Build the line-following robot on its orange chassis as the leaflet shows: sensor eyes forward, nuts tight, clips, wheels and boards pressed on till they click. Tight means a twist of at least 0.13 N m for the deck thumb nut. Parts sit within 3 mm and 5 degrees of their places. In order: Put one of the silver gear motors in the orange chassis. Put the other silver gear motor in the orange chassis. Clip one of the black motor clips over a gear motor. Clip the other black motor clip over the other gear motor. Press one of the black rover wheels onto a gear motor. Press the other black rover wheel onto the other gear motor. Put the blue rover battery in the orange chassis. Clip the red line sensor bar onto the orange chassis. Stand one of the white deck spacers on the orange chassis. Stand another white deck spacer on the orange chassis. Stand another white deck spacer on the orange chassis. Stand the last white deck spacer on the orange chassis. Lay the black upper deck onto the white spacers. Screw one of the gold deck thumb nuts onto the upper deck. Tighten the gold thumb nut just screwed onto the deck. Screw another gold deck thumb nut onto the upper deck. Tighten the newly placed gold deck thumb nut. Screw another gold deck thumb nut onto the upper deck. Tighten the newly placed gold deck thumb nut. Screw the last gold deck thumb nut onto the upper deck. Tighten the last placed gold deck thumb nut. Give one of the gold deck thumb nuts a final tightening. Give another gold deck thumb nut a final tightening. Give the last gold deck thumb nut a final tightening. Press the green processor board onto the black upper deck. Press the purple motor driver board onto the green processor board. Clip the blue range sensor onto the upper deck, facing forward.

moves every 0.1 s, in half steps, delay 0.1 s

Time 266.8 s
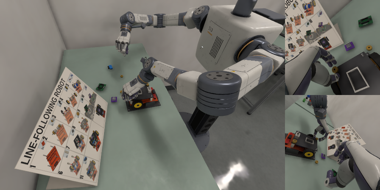C547 R480621443496594466488466407027t517518606i516576607m506544574r490540566l478539559e538603537 L491646381500600501593500537025t516473625i524433625m506433625r490459566l479461560e551568318

L500502500498374499500t499500500
L502500501498372499500e456538590
L504500500499402497500
L504500500499448497500
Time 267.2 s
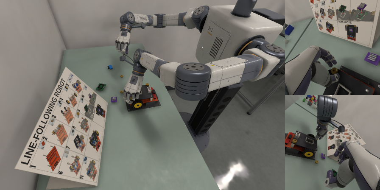C547 R480621443496594466488466407027t517518606i516576607m506544574r490540566l478539559e538603537 L490646381499600501531500595025t515474625i524433625m506433625r490459566l479461560e541574335

hold
L502502501499498497500
L502500501
Lt500494500i500505500m500505500
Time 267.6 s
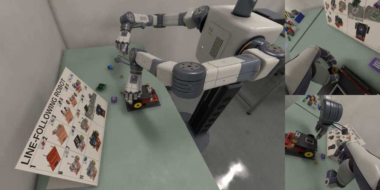C547 R480621442496594466488466407027t517518606i516576607m506544574r490540566l478539559e538603537 L491646381500600500518500598025t515473625i524433625m506433625r490459566l479461560e539577340

hold
L500500500t500494500i500505500m500505500
Lt500499499i500505500m500505500
Lt500500499i500505500m500505500
